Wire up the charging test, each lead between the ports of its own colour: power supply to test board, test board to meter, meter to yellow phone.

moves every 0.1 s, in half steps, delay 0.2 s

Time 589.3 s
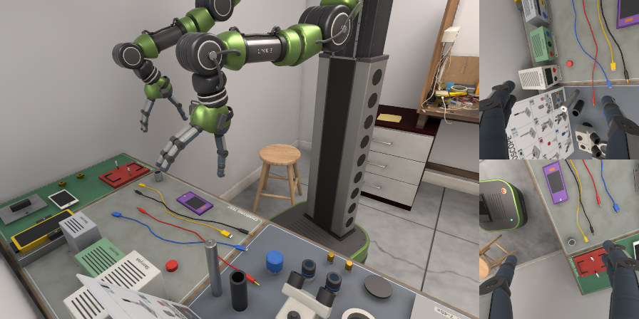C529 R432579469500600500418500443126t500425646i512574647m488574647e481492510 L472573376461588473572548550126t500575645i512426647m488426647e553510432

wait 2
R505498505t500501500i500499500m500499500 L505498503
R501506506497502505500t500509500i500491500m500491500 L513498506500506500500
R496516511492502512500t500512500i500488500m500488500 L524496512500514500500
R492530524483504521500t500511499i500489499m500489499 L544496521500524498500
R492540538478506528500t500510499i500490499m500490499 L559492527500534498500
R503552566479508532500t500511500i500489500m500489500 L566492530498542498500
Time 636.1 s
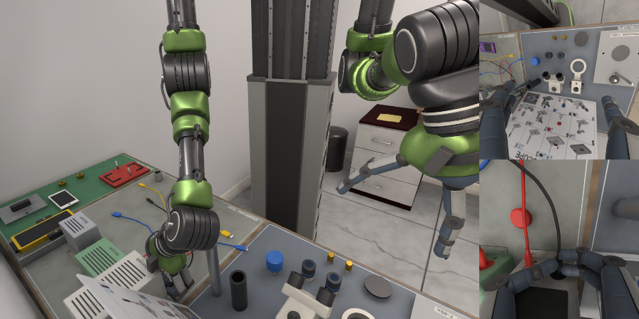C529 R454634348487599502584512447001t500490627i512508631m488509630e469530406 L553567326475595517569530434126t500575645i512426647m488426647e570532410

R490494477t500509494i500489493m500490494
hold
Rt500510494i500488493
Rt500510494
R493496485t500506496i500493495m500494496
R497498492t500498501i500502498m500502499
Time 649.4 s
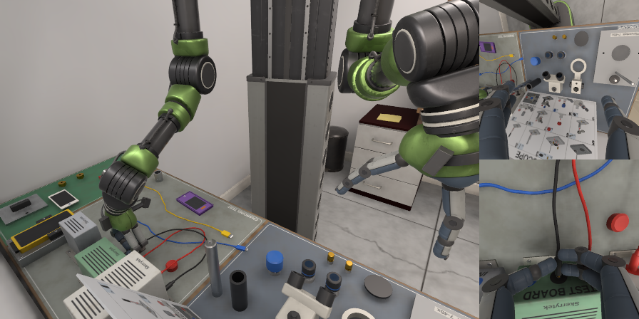C529 R423634375506599491582490444002t500488628i512507631m488509631e467535437 L553567326475595517569530434126t500575645i512426647m488426647e570532410

R492496489m500493496
R489496484t500508496
R487496480i500492496
R484494476t500508495i500492495m500492496
R481494473t500509495i500491495
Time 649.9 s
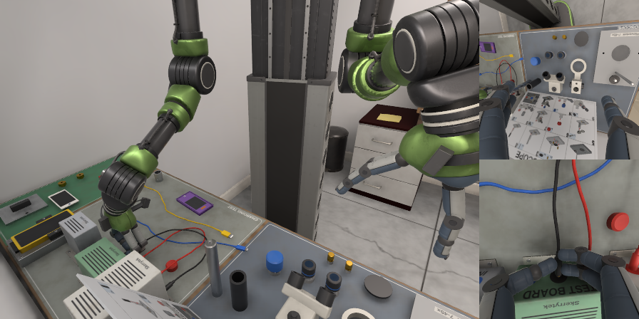C529 R423634374506599491582490444002t500489628i512507631m488509630e466535436 L553567326475595517569530434126t500575645i512426647m488426647e570532410

R481494471
R484494474t500510494i500490494m500491495
hold
Rt500511494i500489493m500490494
hold
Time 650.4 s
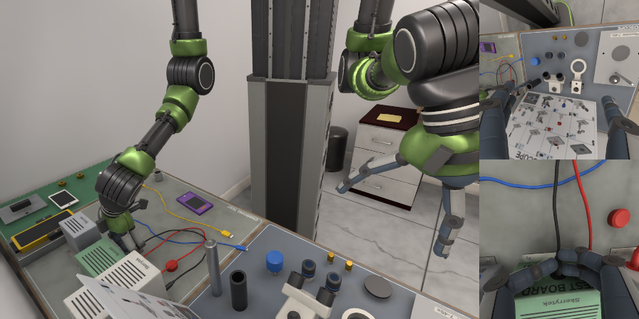C529 R422634373507599492582490444001t500490627i512507631m488509631e466535435 L553567327475595517568530433126t500575645i512426647m488426647e570532410

Rt500511493i500488492m500489493
hold
R489494482t500509494i500491493m500491494
R492496489498500500500t500501499i500499497m500499498
R497498494t500494502i500508499m500506500
R502498502500500500500t500492502i500509499m500508500
R506502509t500492503i500509500m500509501
Rt500495501i500505500m500508501
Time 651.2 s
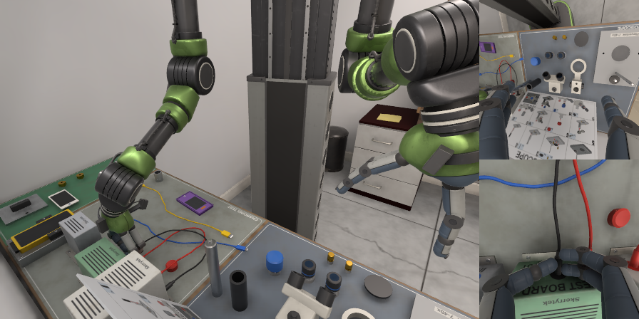C529 R421634373506599491582490444004t500488628i512510631m488510630e466535435 L553567326475595517569530434126t500575645i512426647m488426647e570532410

Rt500499500i500502500m500503500
R503498506m500499500
Ri500499500
hold
hold
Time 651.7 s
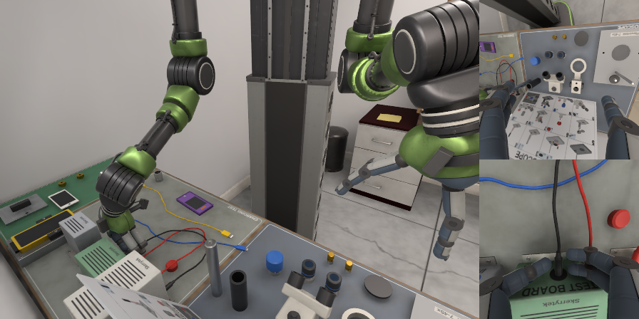C529 R422634374506599491582490444020t500481629i512518631m488518631e466535436 L553567326475595517569530434126t500575645i512426647m488426647e570532410

R503482504500502500500
R502464512500504500500
R494444525502516502500
R483436541502530502500t500496500i500504500m500504500
R474442551502540502500
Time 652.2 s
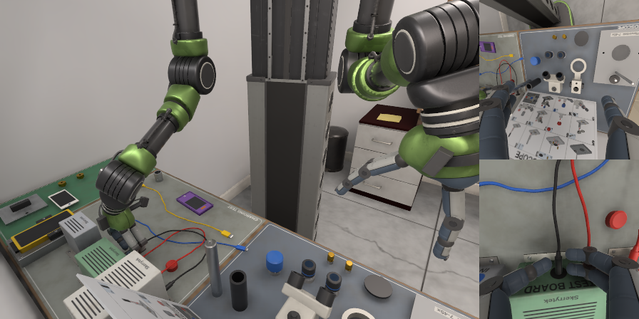C529 R422632374506599491582490443018t500482629i512517630m488517631e467535438 L553567326475595517569530434126t500575645i512426647m488426647e570532410

R471454556504546501500
R467470556504548501500
R467482556504548501500
R467492556504548501500
R467496556504548501500
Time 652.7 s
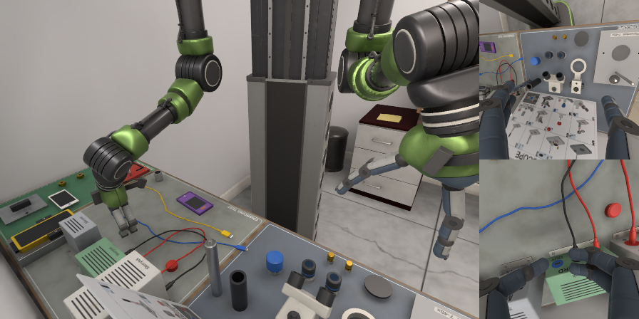C529 R416621385503600492561492421026t500478629i512521631m488521631e471534443 L553567326475595517569530434126t500575645i512426647m488426647e570532410

R467498558504548501500
R465498559504548501500
R465500559504548499500
R465500557504548499500
R467500556504548499500
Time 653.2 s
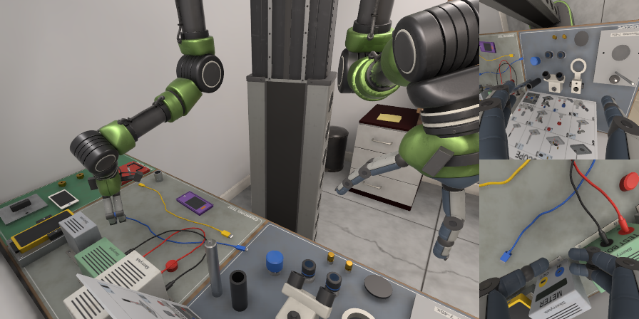C529 R409620397500600494530494405026t500478629i512521631m488521631e471534441 L553567326475595517569530434126t500575645i512426647m488426647e570532410

R467498556506548499500
R467500558506550499500
R465502557504550499500
R465508557504548499500
R467514556504548499500
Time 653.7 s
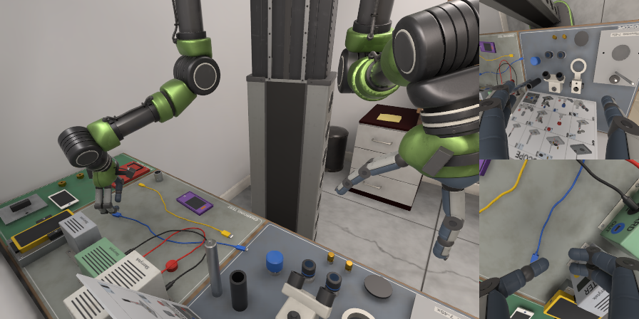C529 R402620407499600497499497400026t500478629i512521631m488521631e469535438 L553567326475595517569530434126t500575645i512426647m488426647e570532410

R466520554504546499500
R470524552504544497500
R477522542504536497500
R483516531502526500500
R491510518502514500500
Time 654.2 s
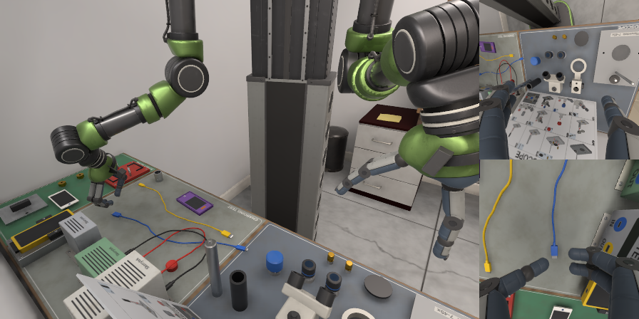C529 R395623418500600499465499406026t500478629i512521631m488521631e462534434 L553567326475595517569530434126t500575645i512426647m488426647e570532410

hold
R501500504
hold
hold
hold
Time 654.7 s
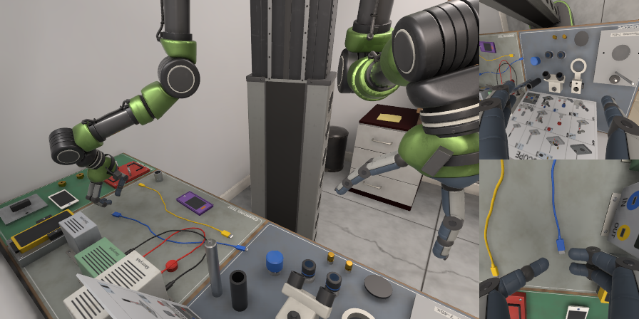C529 R392626422500600501455501411026t500478629i512521631m488521631e458534433 L553567326475595517569530434126t500575645i512426647m488426647e570532410

R502514500t500501500i500499500m500499500
R504530497498496500500t500504499i500497499m500497499
R506554497498494500500t500501500i500499500m500499500
R507570495498492502500t500503499i500497499m500497499
R506572497t500500501i500500501m500500501
R504562497500496502500m500501500
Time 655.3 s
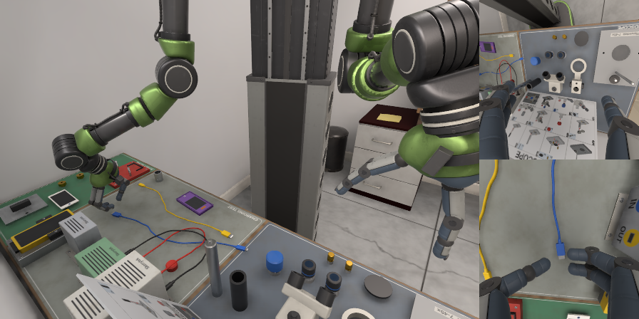C529 R393632422501600500457500410022t500480629i512519630m488519630e456534432 L553567326475595517569530434126t500575645i512426647m488426647e570532410

R502546500m500501500
R502530500
R502516502
R502510500498500500500t500504500i500495499m500496500
R502510500t500504501i500495500m500495500
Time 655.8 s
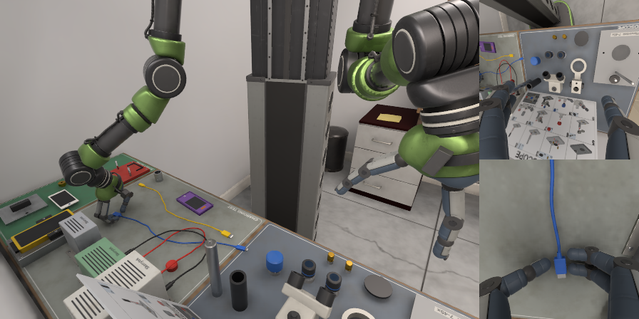C529 R393642421500600501459500409022t500480628i512519631m488519630e449533429 L553567326475595517569530434126t500575645i512426647m488426647e570532410

Ri500495500
Rt500503501i500495500m500495500
Ri500495500m500495500
Rt500499501i500501500m500499500
Rt500501500i500501499m500499499
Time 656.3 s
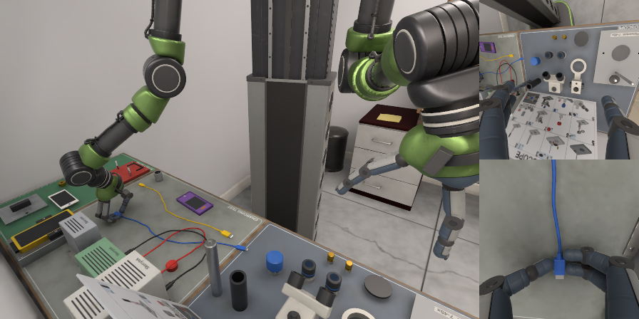C529 R393642421500600500459500409011t500485628i512512630m488514630e449533429 L553567326475595517569530434126t500575645i512426647m488426647e570532410

Rt500505498i500497498m500496498
Rt500505499
hold
hold
R502504502
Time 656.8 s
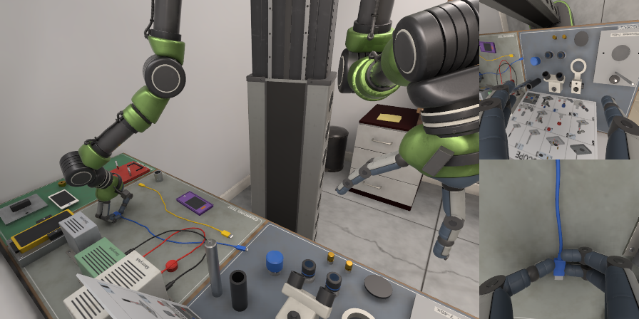C529 R393642421500600500459500409009t500486627i512511629m488513629e449533429 L553567326475595517569530434126t500575645i512426647m488426647e570532410

R502500502
R500498502
R500494500
R500490500
R502480502
R503462504m500495498
R499440506500498500500
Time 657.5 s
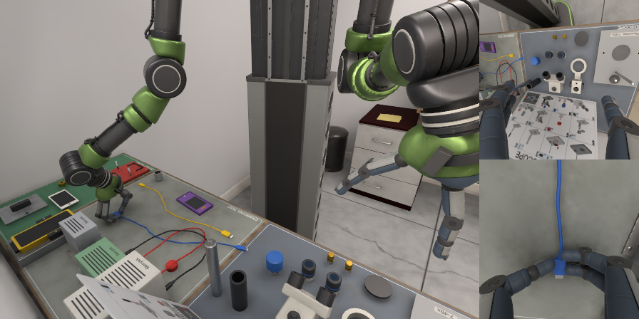C529 R393642421500600500459500409009t500486628i512511629m488514630e450533430 L553567326475595517569530434126t500575645i512426647m488426647e570532410

R484420525500492500500
R469406546500486500500
R454400566500482500500
R444400578500478500500
R439402585500476500500
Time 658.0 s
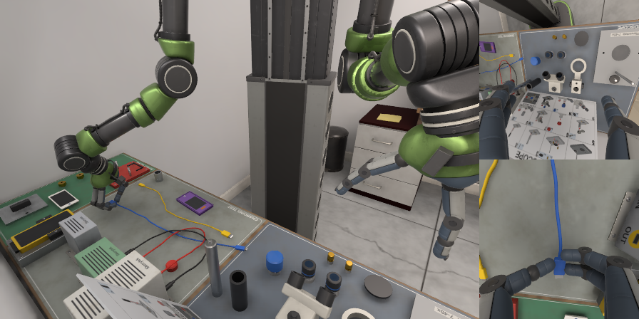C529 R391630424500600500462500408009t500486628i512511629m488514630e457534433 L553567326475595517569530434126t500575645i512426647m488426647e570532410

R438402587502476500500
R438402589502476500500
R438402589502476502500
R438402589502474502500
R440402587502474500500
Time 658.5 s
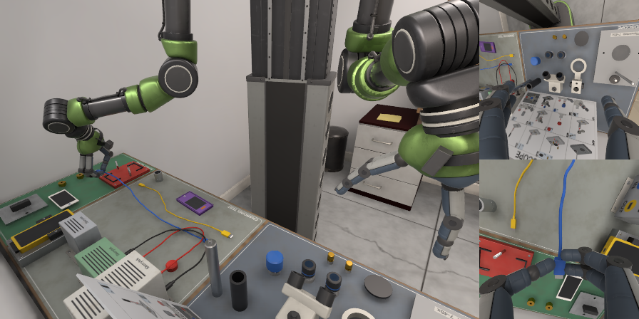C529 R377607443500600499479499402009t500486628i512511629m488514630e457534435 L553567326475595517569530434126t500575645i512426647m488426647e570532410

R440402587502474500500
R438402587500476500500
R438402587500476500500
R439402585500476500500
R444406580502472502500
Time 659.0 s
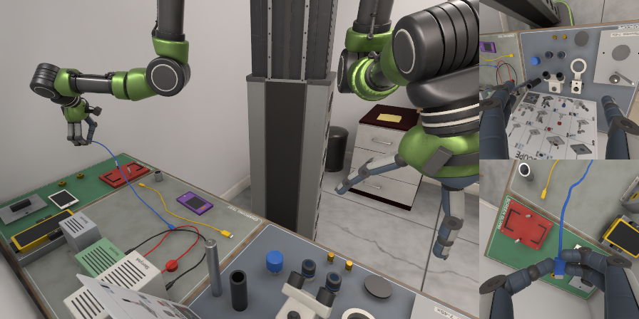C529 R365589459500600499496499400009t500486628i512511629m488514630e450533437 L553567326475595517569530434126t500575645i512426647m488426647e570532410

R458418564502470502500
R496462513502468502500
R535510458500468500500
R567548418500468500500
R579560402500470502500
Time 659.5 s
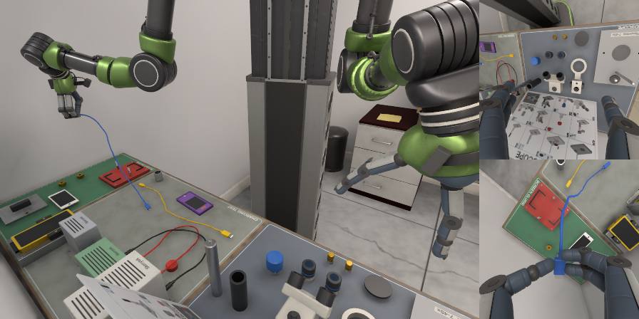C529 R354571473500600500516500401009t500486628i512511629m488514630e440531441 L552567326475595517569530434126t500575645i512426647m488426647e570532410

R580564397500470502500
R581566399500470500500
R581566399498470500500
R581568401498470500500
R579566400498470500500
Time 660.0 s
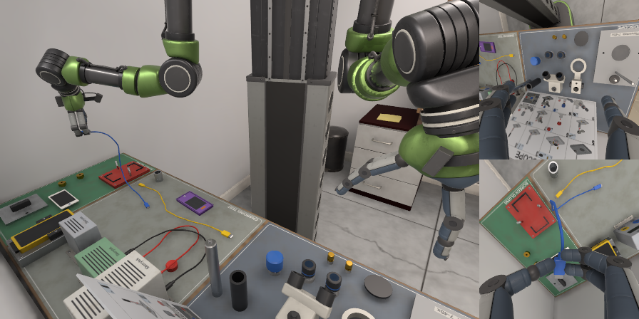C529 R369583454500600500538501407009t500486628i512511629m488514630e461534436 L553567326475595517569530434126t500575645i512426647m488426647e570532410

R579566400498470500500
R581566399498470500500
R581568399498470500500
R581568399498470500500
R579566400498470500500
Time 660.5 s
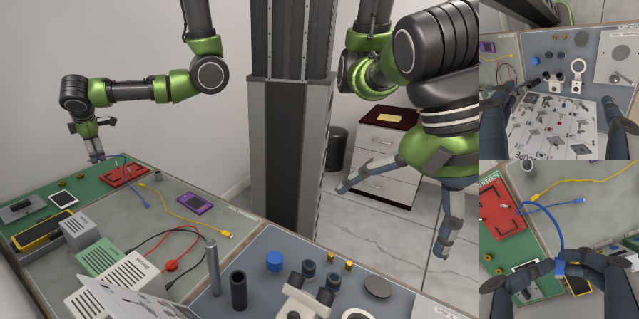C529 R387598431499600500559501419009t500486628i512511629m488514630e481533441 L553567326475595517569530434126t500575645i512426647m488426647e570532410

R579566400498470498500
R577566400498470498500
R579568400498470498500
R579568400498472500500
R577568400498472500500
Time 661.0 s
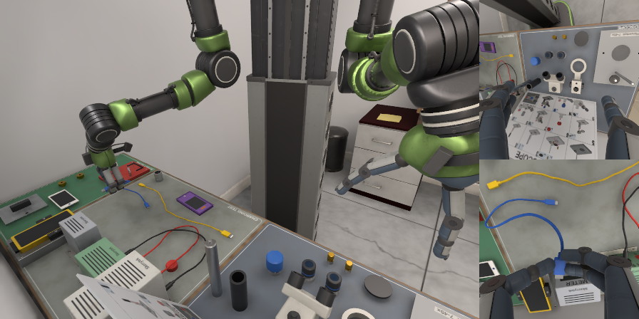C529 R403612410499600500575501434009t500486628i512511629m488514630e482532449 L553567326475595517569530434126t500575645i512426647m488426647e570532410

R569566403498474498500
R545566415498478498500
R519562430498486498500
R500554449
R490542465
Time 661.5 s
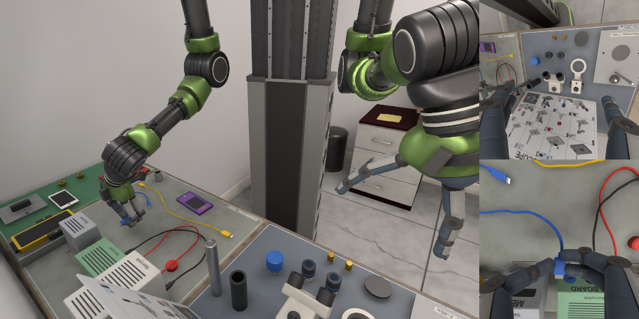C529 R417625392499600500585501448009t500486628i512511629m488514630e474533449 L553567326475595517569530434126t500575645i512426647m488426647e570532410

R491526481
hold
R498502498
hold
hold
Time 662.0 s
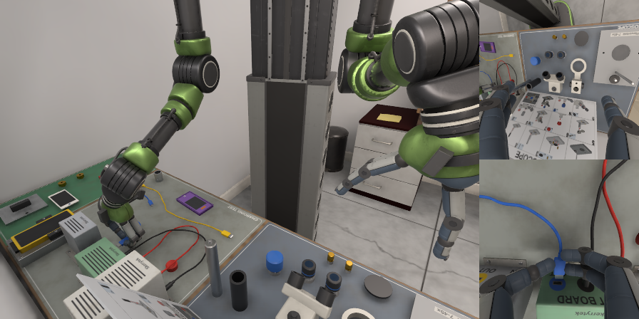C529 R416634384500600499587500450009t500486628i512511629m488514630e469534440 L553567326475595517569530434126t500575645i512426647m488426647e570532410

hold
hold
hold
hold
hold
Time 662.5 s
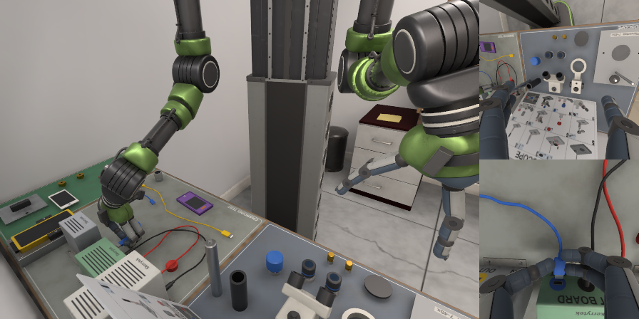C529 R416634384500600499587500450009t500486628i512511629m488514630e469534440 L553567326475595517569530434126t500575645i512426647m488426647e570532410

R498500500498498500500
R496502499496498499500
R491502495
R491502493
R490500489498500500500
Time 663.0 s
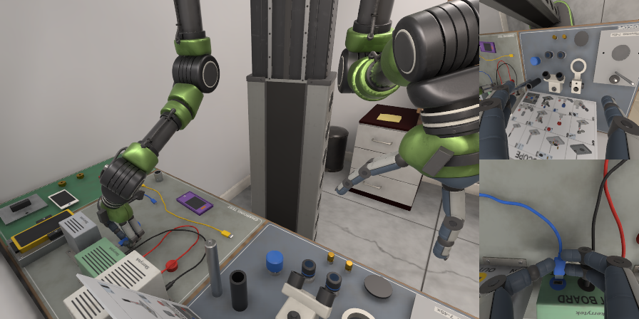C529 R416634384500600498587499451009t500486628i512511629m488514630e469534440 L553567326475595517569530434126t500575645i512426647m488426647e570532410

R492498489
R492498489
R493498493
R495498495
hold
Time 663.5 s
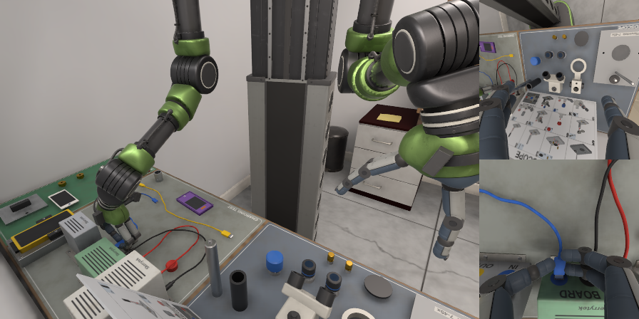C529 R414634382500600497587498451009t500486628i512511629m488514630e468535438 L553567326475595517569530434126t500575645i512426647m488426647e570532410

hold
hold
hold
hold
R495498493
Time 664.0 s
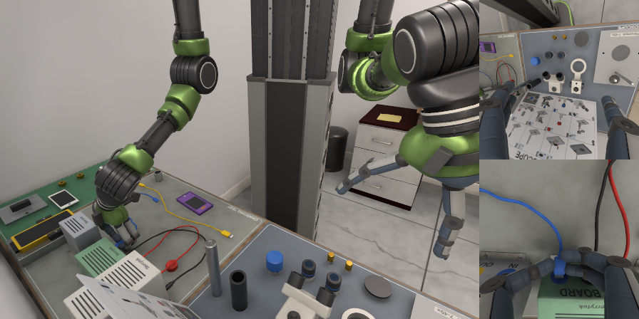C529 R413634382500600497587498451009t500486628i512511629m488514630e468535438 L553567326475595517569530434126t500575645i512426647m488426647e570532410

R490498489
R487496486
R485496482
R483496481
R482496479
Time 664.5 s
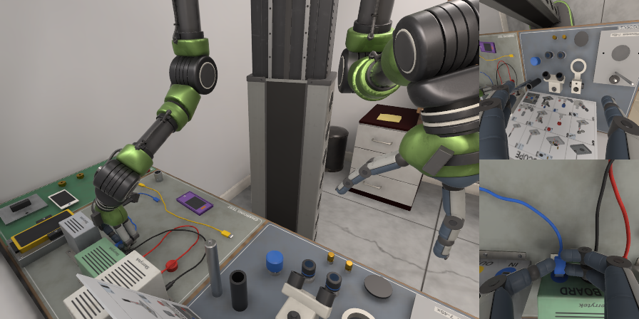C529 R413634381500600497587498451009t500487628i512511629m488514630e467535437 L553567326475595517569530434126t500575645i512426647m488426647e570532410

R483496481
hold
hold
hold
hold
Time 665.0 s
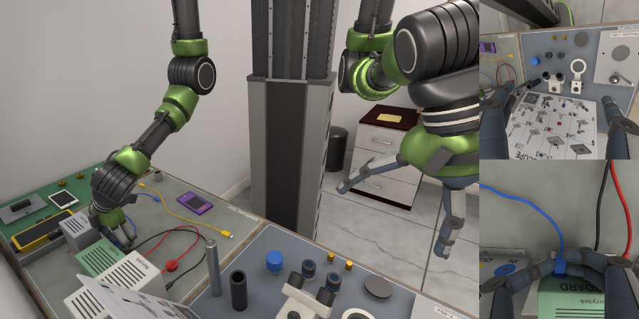C529 R412634380501600498587498451009t500487627i512512629m488514631e466535436 L553567326475595517569530434126t500575645i512426647m488426647e570532410

R490496489t500503499i500496499
R495498495t500501499i500499499m500497498
R498498500t500496501i500504500m500501499
R503500504500498500500t500493502i500507501m500505500
R503500504t500492502i500508501
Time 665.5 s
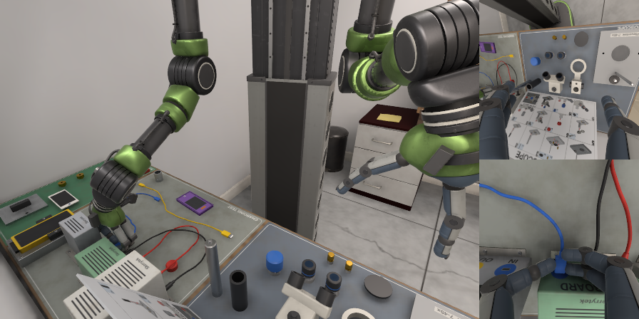C529 R412634380500600497587498451009t500487628i512512630m488515631e467535437 L553567326475595517569530434126t500575645i512426647m488426647e570532410

R503500504i500507501m500505500
Rt500495501i500503501
R503500504m500505501
hold
hold
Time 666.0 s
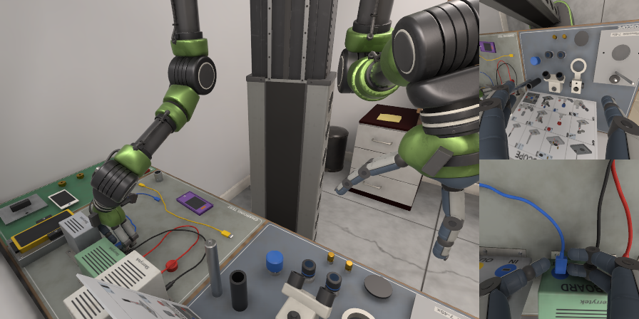C529 R412634381500600497587498452024t500478630i512520631m488518630e467535437 L553567326475595517569530434126t500575645i512426647m488426647e570532410

R502500502t500501500i500499500
Rt500502500m500503502
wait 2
R505482505
R510464509500496500500m500502501
R518444513500484500500m500499500
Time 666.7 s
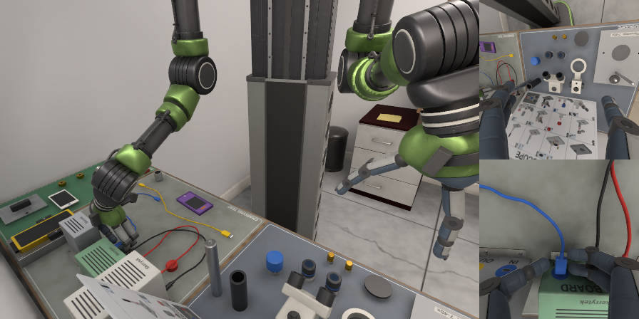C529 R413633381501600497588498452024t500479630i512519631m488521631e467535438 L553567326475595517569530434126t500575645i512426647m488426647e570532410

R527436516502470500500
R536442518502460502500m500498499
R540454520500454502500
R540470520500452500500
R540482520500450500500
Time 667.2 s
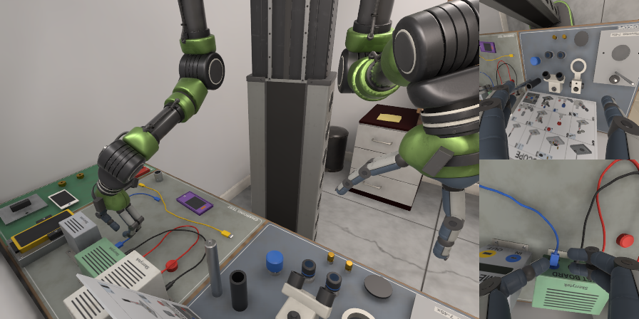C529 R418622384500600498595499470024t500479630i512519631m488520631e474533449 L553567326475595517569530434126t500575645i512426647m488426647e570532410

R538492520500450500500
R540496520500450500500
R540498520500450500500
R540500520500452500500
R540500520500452500500
